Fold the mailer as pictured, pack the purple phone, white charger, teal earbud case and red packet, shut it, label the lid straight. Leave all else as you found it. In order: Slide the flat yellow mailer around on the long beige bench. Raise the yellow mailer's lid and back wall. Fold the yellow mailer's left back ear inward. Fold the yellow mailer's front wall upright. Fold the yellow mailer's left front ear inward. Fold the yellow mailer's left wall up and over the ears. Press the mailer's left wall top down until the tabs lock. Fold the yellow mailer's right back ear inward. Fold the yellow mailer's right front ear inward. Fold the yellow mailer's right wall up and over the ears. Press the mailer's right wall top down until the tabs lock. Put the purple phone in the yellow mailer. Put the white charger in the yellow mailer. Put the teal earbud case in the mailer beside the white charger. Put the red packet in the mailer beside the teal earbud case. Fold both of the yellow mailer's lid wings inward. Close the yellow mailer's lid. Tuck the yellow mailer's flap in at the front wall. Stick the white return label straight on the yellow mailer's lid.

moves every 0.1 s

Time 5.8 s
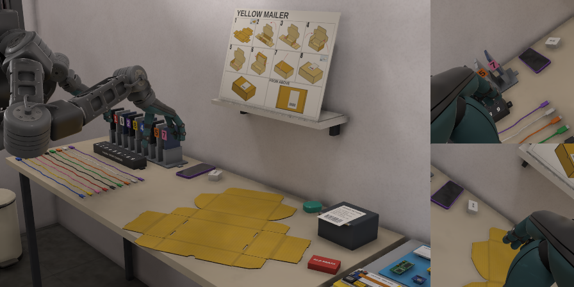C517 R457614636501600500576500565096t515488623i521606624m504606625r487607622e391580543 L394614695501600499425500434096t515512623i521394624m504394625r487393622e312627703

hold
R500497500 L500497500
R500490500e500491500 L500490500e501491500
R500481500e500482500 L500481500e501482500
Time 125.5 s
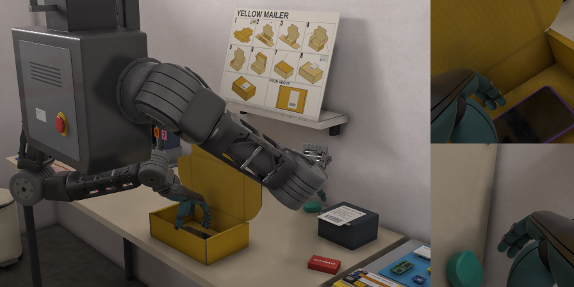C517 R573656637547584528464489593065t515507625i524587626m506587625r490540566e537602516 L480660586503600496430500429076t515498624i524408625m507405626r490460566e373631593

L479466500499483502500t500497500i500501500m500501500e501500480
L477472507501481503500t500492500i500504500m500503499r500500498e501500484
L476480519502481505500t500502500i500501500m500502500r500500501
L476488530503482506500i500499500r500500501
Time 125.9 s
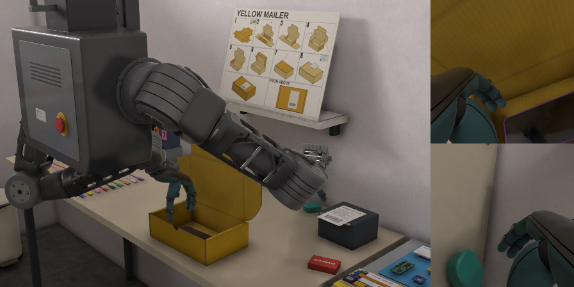C517 R573656636547584528464489593065t515507625i524587626m506587625r490540566e537602516 L471648589500600497450497414069t515493624i523411625m507408625r490460565e373631587

L475495540504483507500
L475500547504484508500
L476502550504484508500
L477503551505485507500e498499501
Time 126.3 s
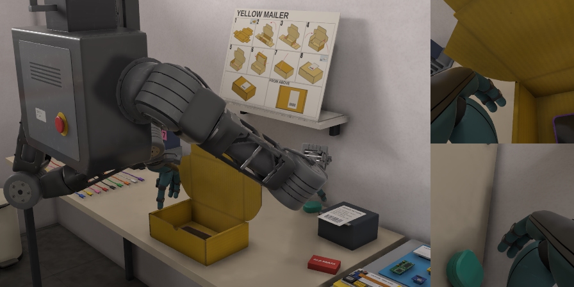C517 R573656636547584528464489593065t515507625i524587626m506587625r490540566e537602516 L461647607491600500471498404074t515498624i524409626m507408626r490460566e372631587

L478502552504486505500e497499497
L480502552503488502500
L484501554502490498500
L490500556502493495500
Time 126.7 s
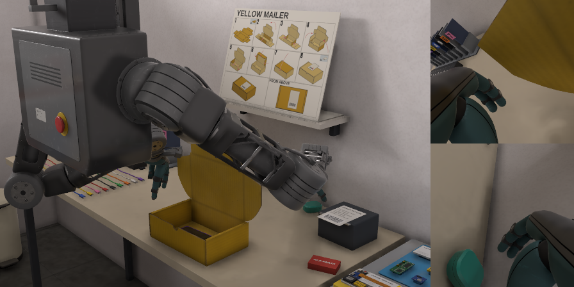C517 R573656636547584528464489593065t515507625i524587626m506587625r490540566e537602516 L453648628487599502488501401074t515498624i524409625m507408626r490460566e370630588

L497500555502496493500
L506500552502500492500
L515501550504504492500
L523500549505507493500e508501528
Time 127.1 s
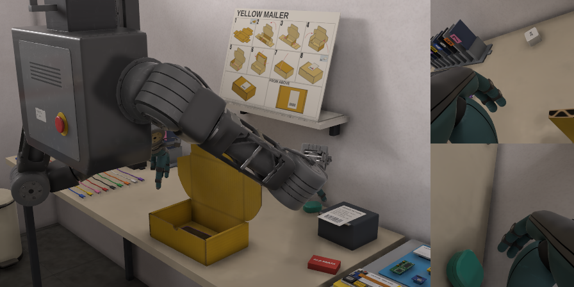C517 R573656636547584528464489593065t515507625i524587626m506587625r490540566e537602516 L455649649497600504489504401074t515498624i524409625m507408626r490460566e371630594

L528501548506509493500e510500530
L530501547507510493500e511499530
L530502546507510493500e512498528
L530502546506509494500e513497528
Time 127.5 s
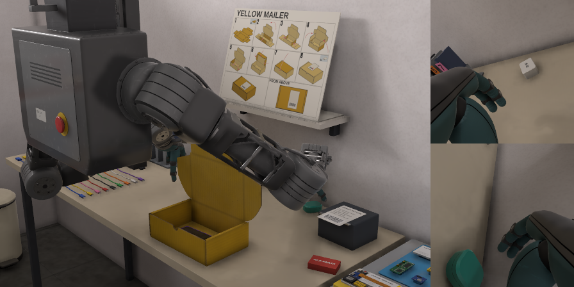C517 R573656636547584528464489593065t515507625i524587626m506587625r490540566e537602516 L467649668507599512478514403074t515498624i524409625m507408626r490460566e376630606

L531502547506509494500e514496528
L531501547506510493500
L530503546506509494500
L530507545505507495500
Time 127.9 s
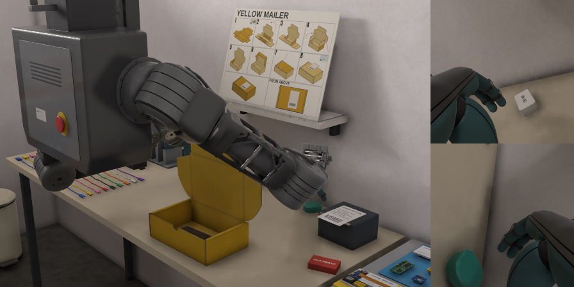C517 R573656636547584528464489593065t515507625i524587626m506587625r490540566e537602516 L480650687517597518467523408074t515498624i524409625m507408626r490460566e382628618

L532513544503505496500
L532517543502503498500
L525516534
L514509517
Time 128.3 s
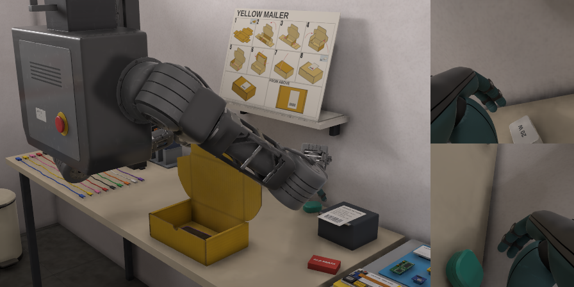C517 R573656637547584528464489593065t515507625i524587626m506587625r490540566e537602516 L492655704521596520464527411074t515498624i524409625m507408626r490460566e394626626

hold
hold
hold
R499503500497502505500 L506507504495498504500
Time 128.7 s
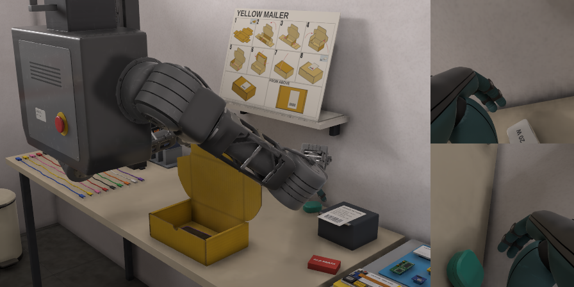C517 R573656636547584528464489593065t515507625i524587626m506587625r490540566e537602516 L493656705521596520464527411074t515498624i524409625m507408626r490460566e395626627

R497506500495505511500 L511514507491497508500
R497508501493506515500 L512517507489497510500t500495500i500502500m500502499r500500499
R498508500493506515500t500503500i500497500m500497500 L508518505490498510500t500497500i500503500m500503500r501500500
R498512500492504513500t500504500i500498500m500498500 L503519502490499510500t500494500m500503500r500500499
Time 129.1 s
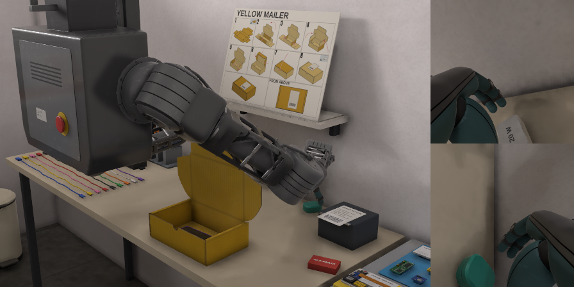C517 R571659636533593518472491596064t515507625i524586626m506587625r490540566e536600521 L497662707509599508465511407070t515495624i523410625m506410625r490460566e406623631

R499515500492503512500t500502500i500498500m500498500 L501518501491500509500t500499500i501500500m500501500r500500501
R501516502491501511500t500505500i500497500m500497500 L501511501494500506500t500501500i500501500m500501500
R502516501491501509500t500500499i501500500m500499500
R500511501494500505500t500499500i500501500
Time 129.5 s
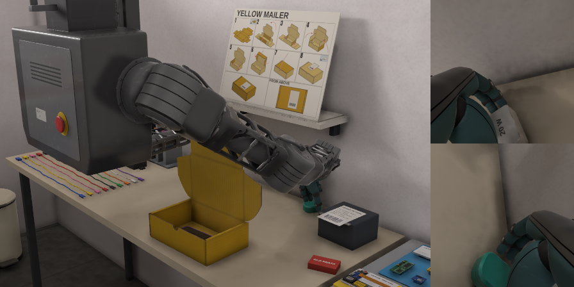C517 R571666636518598506475498597057t515511624i524583626m506584625r490540566e533597532 L497667707500600500464500407067t515494624i524412625m506412625r490460567e411620633

Ri500501500 Lr500500499
hold
R501500499500500500500t500506500i500494500m500494500 Lt500494500i500506500m500506500
Rt500512500i500488500m500488500 Lt500488500i500512500m500512500
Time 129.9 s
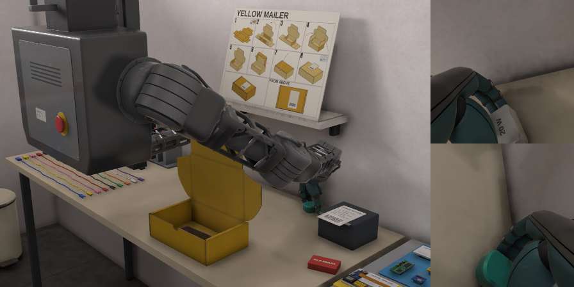C517 R571667636517598504475500597058t515510625i524583626m506583625r490540566e532597534 L497667707500600500464500407065t515494624i524414625m506413625r490460566e411620633

R500500500t500511500i500488500m500488500 Lt500488500i500512500m500512500
Rt500501500i500499500m500499500 Lt500499500i500501500m500501500
Rt500505499i500498499m500498499r500500499 Lt500496499i500501499m500501499r500500499
Rt501512498i499496499m500496498r500500497 Lt501489498i500504499m500504498r500500497
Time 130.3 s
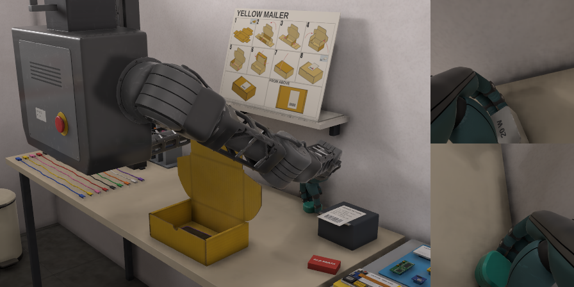C517 R570667636517599504475500597042t515518625i524575625m506575625r490540566e532597534 L497667707500600500464500407051t515487624i524421625m506421625r490460566e411620633

R500498500501500500500t501516497i499492499m500492498 L499498499501500499500t501485498i499507499m500507498
R498492498504500496500i499492499m500492498r500500497 L498491498503500497500r500500497
R495484494507500493500t501515497i499491498m500491498r500500497 L495484495506500494500t500485498i499509499m499509499r500500497e480507495
R487479487507500492500 L489479488507500493500
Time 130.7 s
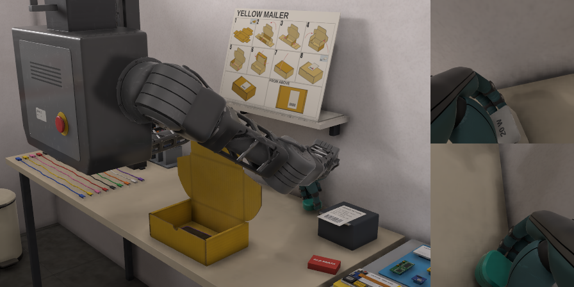C517 R570664635521597509475497597039t515520624i523574625m506574625r490540562e534599527 L496663707504600504465505407047t515484624i523422625m506422625r490460562e408622632

R481476482506500494500r500500497 L482477481506500494500r500500497
R476474479505500496500i500492499 L478474479505500495500m500508498
R476473478504500497500r500501497 L478474478505500495500t501484498r500499497
R476473478504500497500e509499464 L478474478505500495500
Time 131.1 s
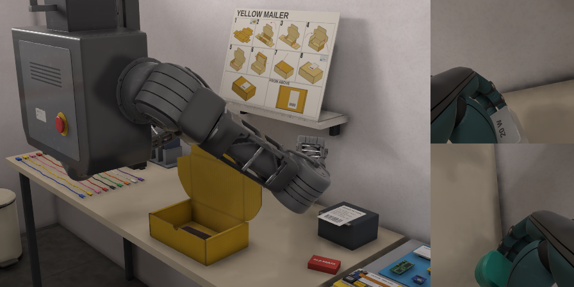C517 R562654628529595516475491596039t515519624i524573625m506573625r490541558e539602510 L488654699512599512466515407047t515485624i523423625m506423625r490460558e394626627

R478475480503499497500 L479476478504500495500
R486484487502499498500r500501499 L486484486503500497500r500499499
R494493495
L500499501
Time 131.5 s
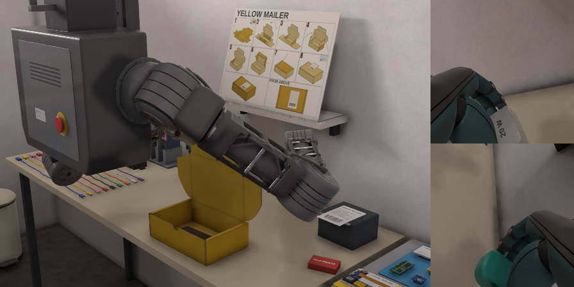C517 R556647622532593519474489596039t515519624i524573625m506573625r490542557e541601501 L482647693517597516467521408047t515485624i523423625m506423625r490458557e386627623

Rr499501499 Lr500499499
hold
L500500500
R500500501
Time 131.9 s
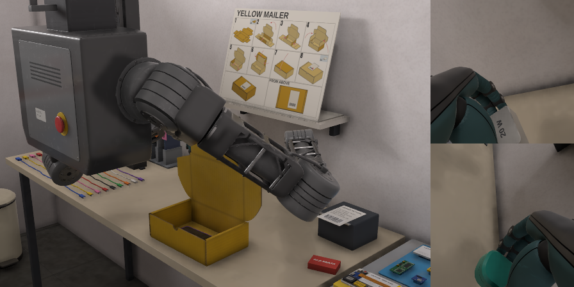C517 R556647622531593519474489596039t515519624i524573625m506573625r489543556e540601501 L482647693517597516467521408047t515485624i523423625m506423625r490457556e386627623

L501500501
Re499498500 L500501500e498496501
R500501500e498496500 Le497493500
Re497493500 Le498490498
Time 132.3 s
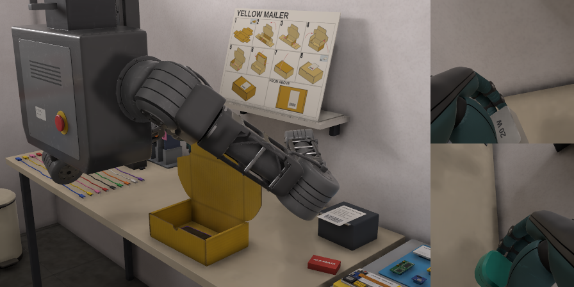C517 R556647622531593519474489596039t515519624i524573625m506573625r489543556e540600501 L482647693517597516467521408047t515485624i523423625m506423625r490457556e386626623

Re497492501 Le499489496
Re496490501 Le499487496
Re496488501 Le498485496
Re496487501 Le499483495
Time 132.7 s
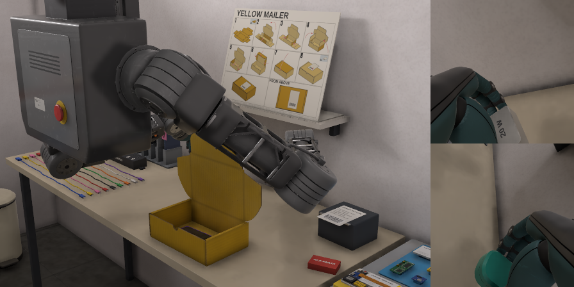C517 R556647622531593519474489596039t515519624i524573625m506573625r489543556e539596502 L483647693517597516467521408047t515485624i523423625m506423625r490457556e385621622

Re495485502 Le499481495
Re494484502 Le500480495
Re494484503 Le500479495
Re494484503 L499501500e500479495
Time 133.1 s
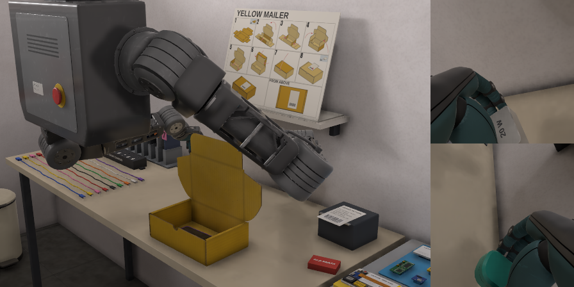C517 R556647622531593519474489596039t515519624i524573625m506573625r489543556e537590503 L483647693517597516467521408047t515485624i523423625m506423625r490457556e385613620

Re494483503 Le501479495
Re495483504 Le501479495
Re495483504 Le502480496
Re495483504 Le502480496
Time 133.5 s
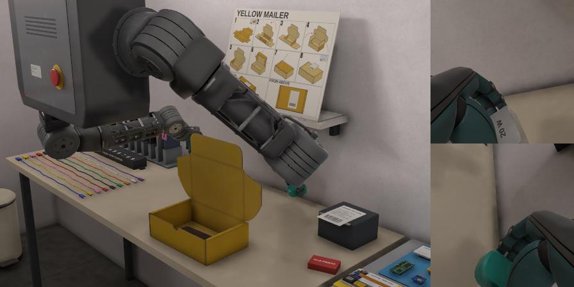C517 R556647622531593519474489596039t515519624i524573625m506573625r489543556e535583504 L482647693517597516467521408047t515485624i523423625m506423625r490457556e386605618

Re494483505 Le503480496
Re494483506 Le504479497
Re494483506 Le504479497
Re495484505 Le504481497
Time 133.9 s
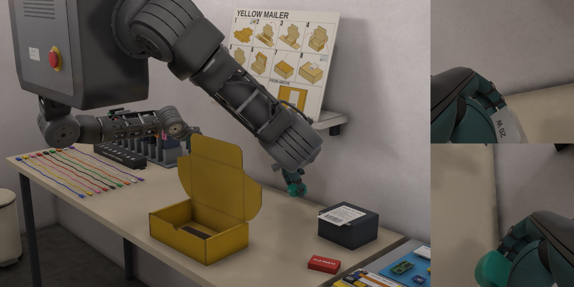C517 R556647622531593519474489596039t515519624i524573625m506573625r489543556e532577507 L483647693517597516467521408047t515485624i523423625m506423625r490457556e387596617

R500499500e496487505 L500499500e503485498
Re497489504 Le503488498
Re498491503 Le502490499
R500499500 L500499500
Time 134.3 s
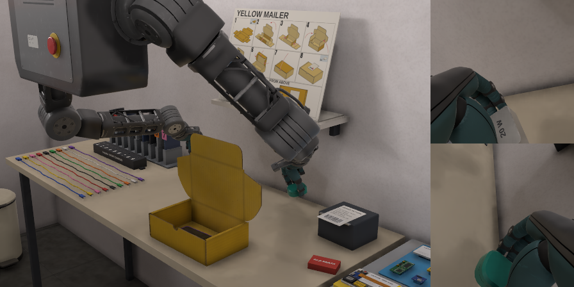C517 R556647622531593519474489596039t515519624i524573625m506573625r489543556e531572509 L483647693517597516467521408047t515485624i523423625m506423625r490457556e388591616

Re499496501 Le501496499
hold
hold
hold
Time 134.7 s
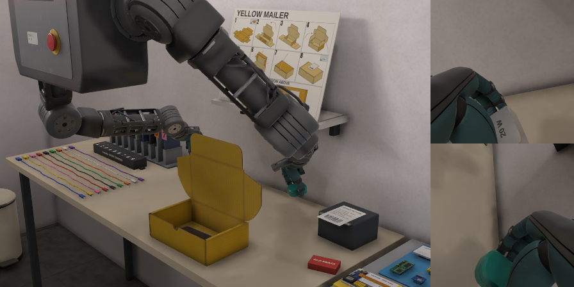C517 R556647622531593519474489596039t515519624i524573625m506573625r489543556e531571509 L483647693517597516467521408047t515485624i523423625m506423625r490457556e389590616

hold
L491499479499501501500
L482499458498501502500
L475500443498500503500t500484497
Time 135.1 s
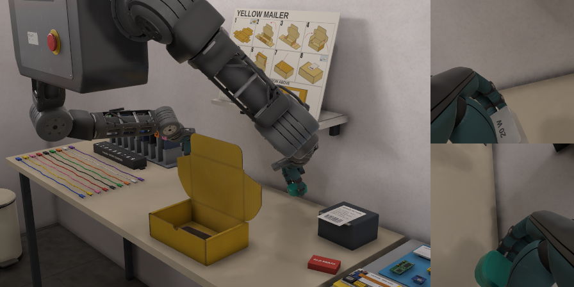C517 R556647622531593519474489596039t515519624i524573625m506573625r489543556e531571509 L478647683515598514466519408047t515485624i523423625m506423625r490457556e384591611

R499501499500501500500 L476499444498500503500
L477498446498500503500e469497467
L476499446497501503500
L477499445497501503500
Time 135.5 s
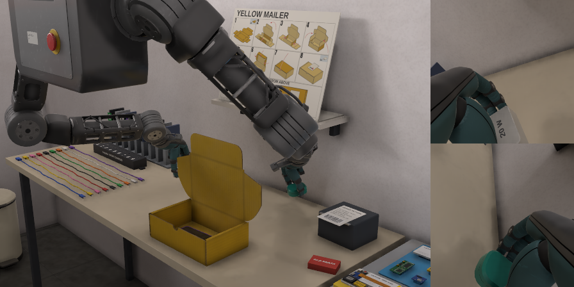C517 R556647622531593519475489596039t515519624i524573625m506573625r489543556e530571509 L467646661511599512465515408047t514485624i523423625m506423625r490457556e371590598

R500499496 L479499444497501504500
R496497478498505504500 L481498444496502504500e476490471
R492496458497511508500 L482499444494503504500e476489475
R490496445496515511500 L483498444493504504500e478488478
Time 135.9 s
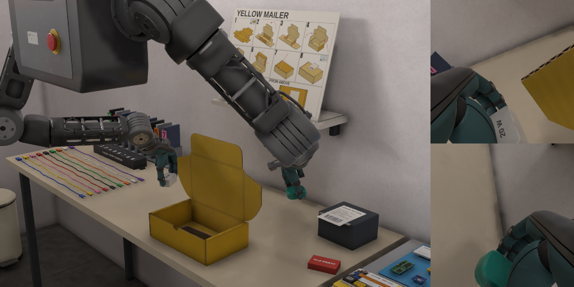C517 R554646612526596513485490598039t515519624i524573625m506573625r489543556e530573501 L459646639506600505461508408047t514485624i523423625m506423625r490457556e361586586

R490495444496516511500 L486498443493505504500e481488478
R489495446495516511500 L494497444494507503500e485489481
R486496446496516511500 L501498446495509502500e490492485
R483496447496516510500 L512498447497512500500e496496490
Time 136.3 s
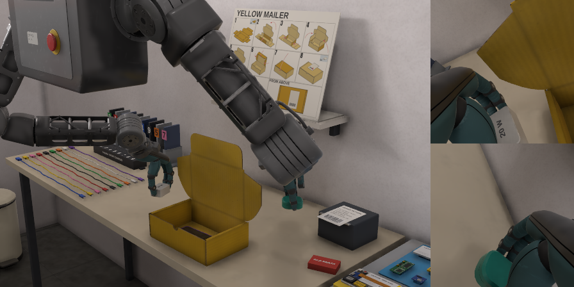C517 R549645592515599505505494600039t515519624i524573625m506573625r489543556e527574480 L456645619503600498454500411047t514485624i523423625m506423625r490457556e354582578

R481496448496516508500 L521498450499515499500
R477496450496517507500 L527502455501517498500
R475497450496518507500 L528508462502517498500
R472497451496518506500 L524520474502514500500
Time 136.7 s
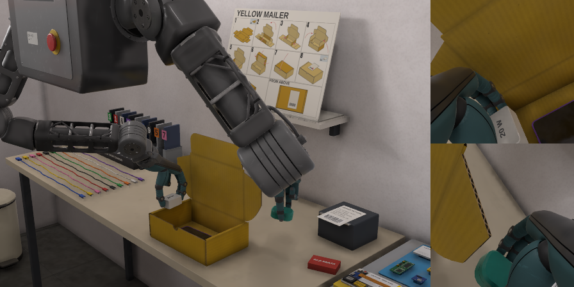C517 R538643569504600497532502595039t515519624i524573625m506573625r489543556e520572462 L467646599505600499433502425047t514485624i523423625m506423625r490457556e357583576

R470497453496518505500 L518530487501510503500
R467498459496517503500 L511534498501507504500e517510512
R464499466495515502500 L506532501500505503500e513508518
R458501480494510499500 L502526502e508506521
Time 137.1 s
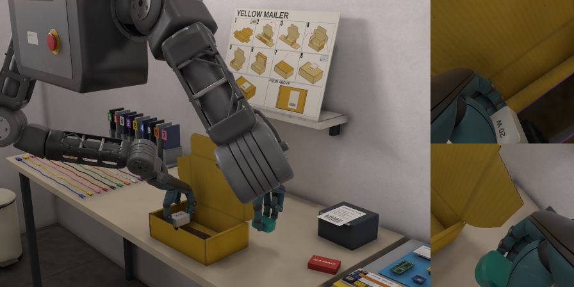C517 R524643553499600491552508585039t515519624i524573625m506573625r489543556e510569448 L471659597500600499427499432047t514485624i523423625m506423625r490457556e363587580

R457503492493506497500 L500519501t501488499i500506500m500506499e505504515
R469503500495503497500 L500510501t500496500i500502500m500502500
R487501501497501499500 Lt500501500i500499500m500499500
L501500500t500503500i500497500m500497500
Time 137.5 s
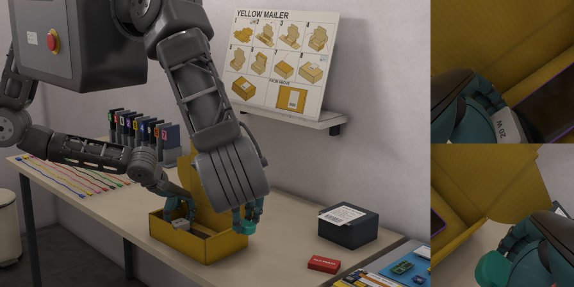C517 R514644552501599485555512582039t515519624i524573625m506573625r489543556e502574449 L471663597500600499427499432050t514487624i523422625m506421625r490457556e365588584

Lt500504500i500495500m500495500
Lt500507500i500493500m500493500r500502504
Lt501504500r500503506
Lr500502508
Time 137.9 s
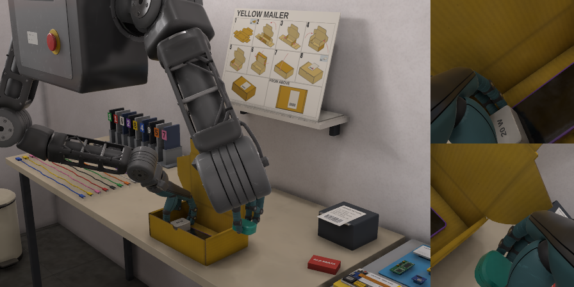C517 R514644552501599485555512582039t515519624i524573625m506573625r489543556e502574449 L471663597500600499427499432062t514492624i524415625m506415625r490459559e365588584

L500497500
L498482498r500500504
L496465497
L491457499
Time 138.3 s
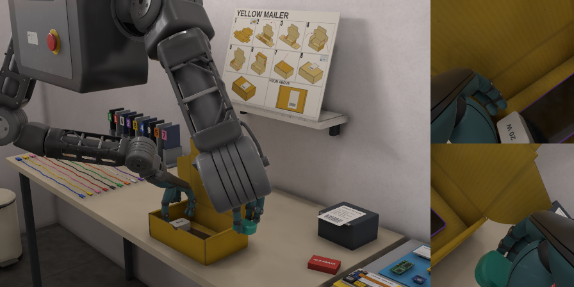C517 R514644552501599485555512583039t515519624i524573625m506573625r489543556e502574449 L470654597500600499427500432063t515492624i524414625m506414625r490460565e362587583

R496500501 L486460506501500500500
R479502508498500498500 L477474521e475488516
R461504518496501496500 L470487535500500500500e471485527
R453502530499503497500 L467494542499500499500e470482532
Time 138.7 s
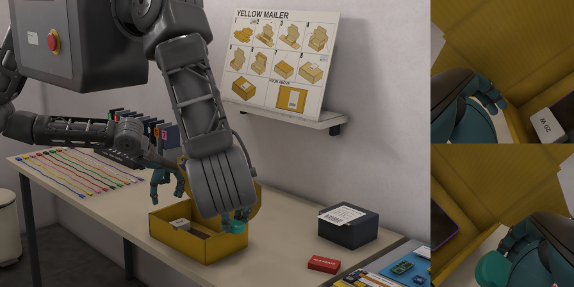C517 R505645556504598482556513582039t515519624i524573625m506573625r489543556e497578453 L460645606500600500427500432063t515492624i524414625m506414625r490460566e353582589

R458499537504506498500e468525530 L471494540497500497500t500493500i500506500m500506500
R467500538507508499500e470521530 L479492532494500495500t500487500i500512500m500512500
R471504539508509499500 L485489528492500492500t500488500i500512500m500512500
R473513538505508498500 L490486523490500490500t500497500i500501500m500501500
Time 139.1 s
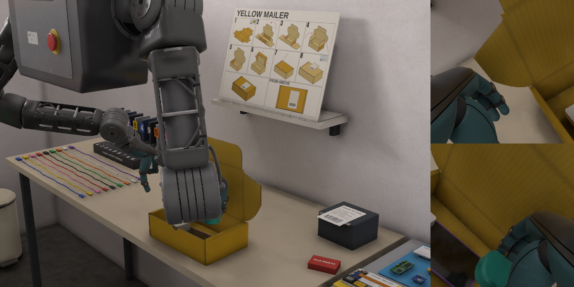C517 R492645572504599490565505576039t515519624i524573625m506573625r489543556e485588465 L453641619508599491427500432040t515481624i524426625m506426625r490460566e342573601

R474521534502507496500 L495485519488500488500t500493499i500503499m500503499r500499498
R477526531499507495500 L498484516486500487500t500501500i500501500m500501500r500500501
R479527528498506494500 L500483516486500487500t500495499i500505499m500505499r500500499
R483525523498504495500 L505481518488500488500t500500501i500501500m500502500r500500501
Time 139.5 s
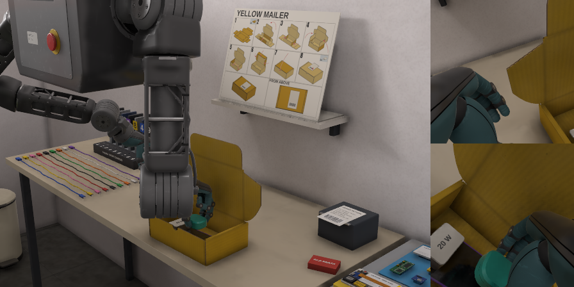C517 R483656584510599488572501570039t515519624i524573625m506573625r489543556e473593480 L452635625525593473427500432035t515478624i524428625m506428625r490460565e336563614

R488523516499503497500 L514479519491499491500t500495500i500501500m500502500
R495520507499502498500e497502515 L526475520494499494500t500502501i500498501m500499501
R499517502t501512498i499494499m500495499 L533474519t500502500i500500501
R501510500500500500500t500504500i500498500m500498500 L525482513
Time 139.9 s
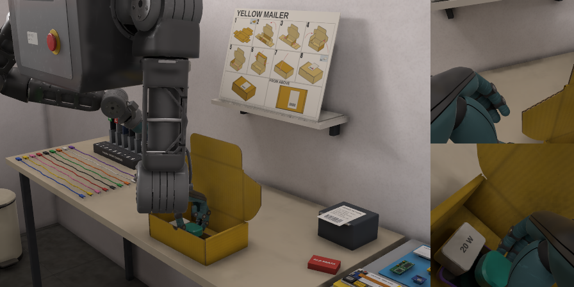C517 R481663588513598487573500568039t515519624i524574625m507574625r489543556e470594488 L463625632531589467427500432036t515479625i524427626m506427626r490460566e340561625

Rt500499500i500501500m500501500 Li500501500
Rt500497500i500503500m500503500
Rt500495500i500505500m500505500 L499501500m500501500
Rt500493500i500507500m500507500r500498504 L500500501
